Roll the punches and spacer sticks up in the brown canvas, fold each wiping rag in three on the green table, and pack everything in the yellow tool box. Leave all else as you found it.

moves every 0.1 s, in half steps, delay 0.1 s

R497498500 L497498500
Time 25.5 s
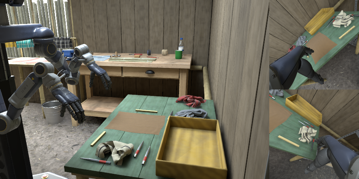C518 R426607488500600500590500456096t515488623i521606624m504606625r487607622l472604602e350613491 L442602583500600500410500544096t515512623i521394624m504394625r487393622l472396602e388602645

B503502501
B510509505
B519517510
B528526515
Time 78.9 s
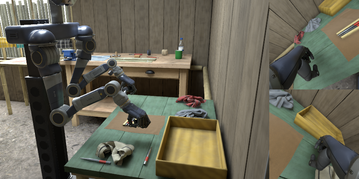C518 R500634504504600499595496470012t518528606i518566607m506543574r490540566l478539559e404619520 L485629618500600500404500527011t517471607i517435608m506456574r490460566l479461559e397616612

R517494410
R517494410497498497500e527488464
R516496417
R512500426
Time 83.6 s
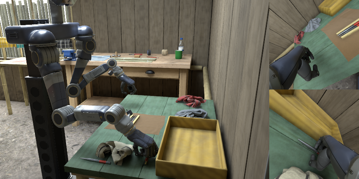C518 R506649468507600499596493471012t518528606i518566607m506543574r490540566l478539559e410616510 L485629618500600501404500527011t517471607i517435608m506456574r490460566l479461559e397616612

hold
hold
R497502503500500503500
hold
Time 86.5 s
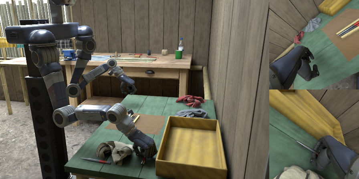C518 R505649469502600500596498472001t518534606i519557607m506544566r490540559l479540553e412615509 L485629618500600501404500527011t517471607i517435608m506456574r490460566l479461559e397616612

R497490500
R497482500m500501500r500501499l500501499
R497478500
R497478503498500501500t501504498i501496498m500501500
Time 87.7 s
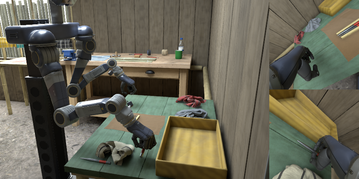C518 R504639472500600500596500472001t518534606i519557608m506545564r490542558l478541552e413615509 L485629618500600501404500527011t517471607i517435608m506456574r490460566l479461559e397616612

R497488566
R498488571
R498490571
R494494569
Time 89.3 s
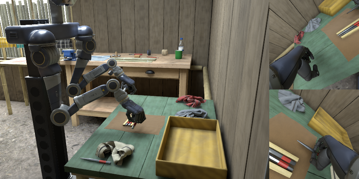C518 R496638530500600500595500468001t518534606i519557608m506545564r490542558l478541552e402620523 L485629618500600501404500527011t517471607i517435608m506456574r490460566l479461559e397616612

R484502567
R484502567
R486502563500502500500
R487506552
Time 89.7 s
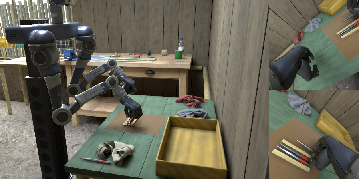C518 R492639546500600500594500466001t518534606i519557608m506545564r490542558l478541552e403620524 L485629618500600500404500527011t517471607i517435608m506456574r490460566l479461559e397616612

R489510539
R490514528
R492514518
R495512510
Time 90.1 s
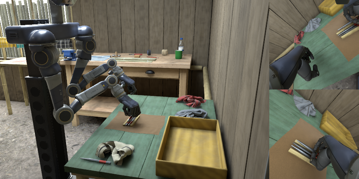C518 R491641554500600500594500465001t518534606i519557608m506545564r490542558l478541552e404620525 L485629619500600500404500527011t517471607i517435608m506456574r490460566l479461559e397616612

R498510504
R498510501
R497508500
hold
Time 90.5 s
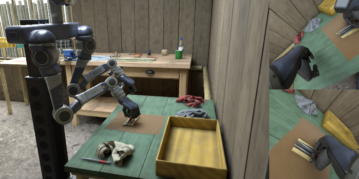C518 R490644555500600500594500465001t518534606i519557608m506545564r490542558l478541552e403620525 L485629619500600500404500527011t517471607i517435608m506456574r490460566l479461559e397616612

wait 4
R499500498
hold
hold
hold
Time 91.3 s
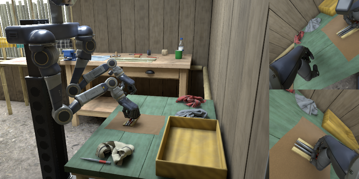C518 R490644555500600500594500465001t518534606i519557608m506545564r490542558l478541552e402620525 L485629619500600500404500527011t517471607i517435608m506456574r490460566l479461559e397616612

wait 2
R497502500
R497504500500502500500
R499504498
R500504500
hold
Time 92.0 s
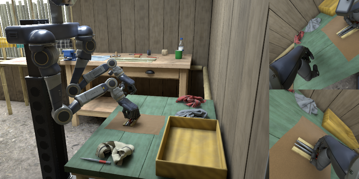C518 R490645555500600500593500464001t518534606i519557608m506545564r490542558l478541552e402620525 L485629618500600500404500527011t517471607i517435608m506456574r490460566l479461559e397616612

R497500500
hold
hold
hold
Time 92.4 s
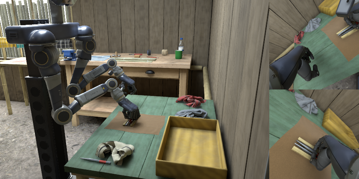C518 R490646555500600500593500464001t518534606i519557608m506545564r490542558l478541552e402620525 L485629619500600500404500527011t517471607i517435608m506456574r490460566l479461559e397616612

Rt500503499i500497499
Rt500501500i500499500
Rt500499500i500501500
Rt500498500i500502499
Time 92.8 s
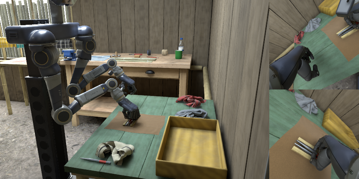C518 R490646555500600500593500464002t518534606i518557608m506545564r490542558l478541552e402620525 L485629619500600500404500527011t517471607i517435608m506456574r490460566l479461559e397616612

Rt500496500i500503500
Rt500493500i499508500m500499502r500500502l500500502
Rt500496500m500499505r500499504l500499504
Ri499505500m500499507
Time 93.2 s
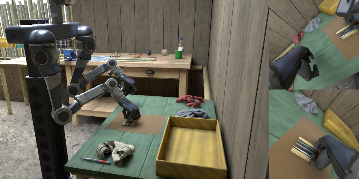C518 R490646555500600500593500464008t518530606i518561608m506545565r490542558l478541552e402620525 L485629619500600500404500527011t517471607i517435608m506456574r490460566l479461559e397616612

Rm500500506r500500504l501498504
Rm500500505r500501503
Rr500500502l501499503
Rr500500502
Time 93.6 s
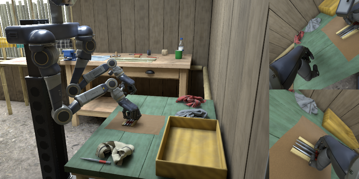C518 R490646555500600500593500464012t518528606i517566608m506544572r490541563l479539557e402620525 L485629619500600500404500527011t517471607i517435608m506456574r490460566l479461559e397616612

Rt499500500
Rr500499501
Rr500499501
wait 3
R500494500
R499482498500498500500
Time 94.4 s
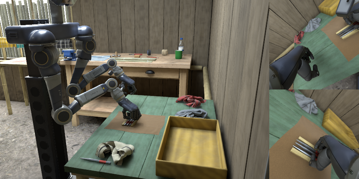C518 R490646555500600500593500464012t517528606i517566608m506543574r490540566l479539559e402620525 L485629619500600500404500527011t517471607i517435608m506456574r490460566l479461559e397616612

R497470500500496500500
R496462498500494500500
R495460491500492500500
R490466474500486500500
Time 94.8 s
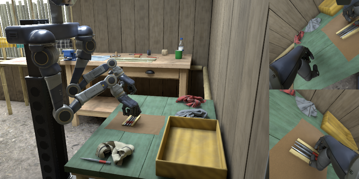C518 R490638554500600500595500468012t517528606i517566608m506543574r490540566l479539559e404620525 L485629619500600500404500527011t517471607i517435608m506456574r490460566l479461559e397616612

R483476459502478499500
R477486446502472499500
R473490439500468500500
R473492436500468500500
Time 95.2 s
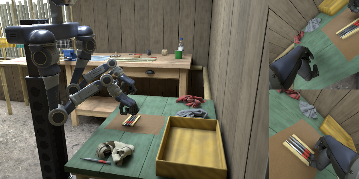C518 R485634543500600500599500488012t517528606i517566608m506543574r490540566l479539559e394621525 L485629618500600500404500527011t517471607i517435608m506456574r490460566l479461559e397616612

R473492436500468500500
R473492436500466500500
R473492436498466501500
R473492436497466500500
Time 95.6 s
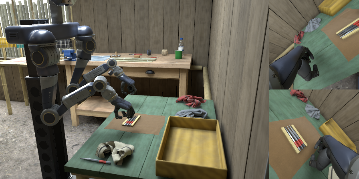C518 R481633531500600501600500509012t517528606i517566608m506543574r490540566l479539559e389621527 L485629618500600500404500527011t517471607i517435608m506456574r490460566l479461559e397616612

R473492436499466498500
R473492436500466500500
R473492436500468500500
R473492436498468501500
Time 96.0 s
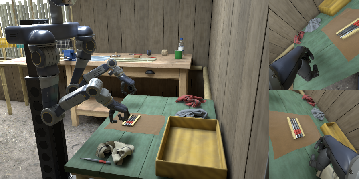C518 R475631517500600500594500534012t517528606i517566608m506543574r490540566l479539559e390621527 L485629618500600500404500527011t517471607i517435608m506456574r490460566l479461559e397616612

R473492436498466501500
R475492437500466500500
R475492437500468500500
R473490436498468501500
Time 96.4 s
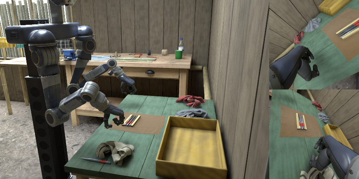C518 R469630501500600500581499558012t517528606i517566608m506543574r490540566l479539559e399620520 L485629618500600500404500527011t517471607i517435608m506456574r490460566l479461559e397616612

R475490437498468501500
R478492442500470500500e521486445
R480492446500472500500e495484427
R477492446500472500500e473478412
